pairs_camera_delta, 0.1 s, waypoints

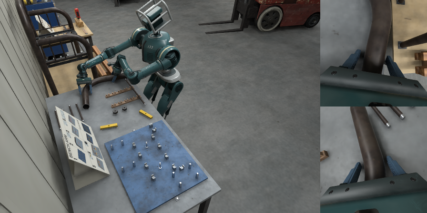R -608 -112 1760, 12 99 7, -98 13 -12, 74. L -424 -249 1910, -46 75 47, -29 -63 72, 74. Base. Camera 1100, -1 -75 -67

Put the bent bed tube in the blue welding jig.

R: position x=+0 y=-5 z=-4 rotation rx=-0.2 ry=+0.2 rz=+0.1 | L: position x=+0 y=-11 z=-10 rotation rx=+0.0 ry=+0.1 rz=+0.2 | base forward=+0 left=+0 turn_left=+0.0
